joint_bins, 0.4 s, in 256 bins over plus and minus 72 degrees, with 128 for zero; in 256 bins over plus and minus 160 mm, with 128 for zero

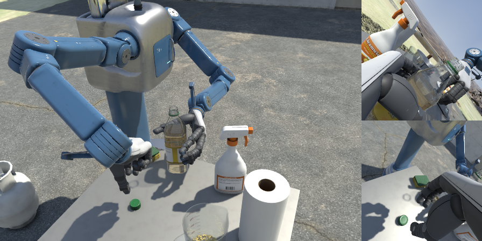R joints -9 113 -13 76 146 -99 -132, 461 -749 138, 0 0 -100, -38 92 0, 52, tips 21 29 177, 34 103 178, 9 103 178, -14 57 94, -30 55 85. L joints 54 -9 -76 88 -153 19 -68, 503 -551 154, -44 -90 -5, -90 44 0, 136, tips 22 11 175, 30 -146 178, 5 -149 178, -18 -150 173, -40 -147 146. Torso joints 320. Camera 907 -1208 781, -39 72 -58, 89 44 -5

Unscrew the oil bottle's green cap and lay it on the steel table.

128 128 128 128 128 128 128 97 128 128 128 128 128 128 128 128 128 128 128 128 128 128 128 131 139 127 136 134 125 128 255 127 132 128 128 128 128 128 128 128 128 128 128 128 128 128 128
